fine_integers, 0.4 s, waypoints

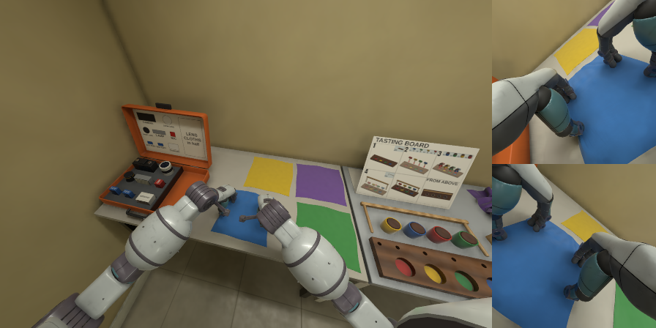R 501 -116 822, 0 0 -100, 98 -18 0, 60, tips 21 18 153, 30 98 154, 6 98 154. L 564 44 822, -1 1 -100, -86 51 1, 60, tips 21 -18 153, 30 -98 155, 6 -98 154. Base. Head -5 45. Camera 143 -7 1524, 70 -6 -71, -9 -100 0
50082,-11564,82250,24111,20071,-32,6003,2119,1762,15285,2986,9792,15442,607,9818,15425,56365,4366,82155,15588,-27273,-263,6019,2113,-1765,15318,2970,-9826,15469,561,-9822,15417,0,0,0,-887,7861

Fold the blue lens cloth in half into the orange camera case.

50071,-11570,82000,24112,20080,-30,6006,2135,1705,15284,2984,9812,15444,609,9823,15420,56354,4395,81929,15600,-27269,-262,6023,2130,-1712,15297,2967,-9845,15471,561,-9824,15515,6,14,0,-893,7861
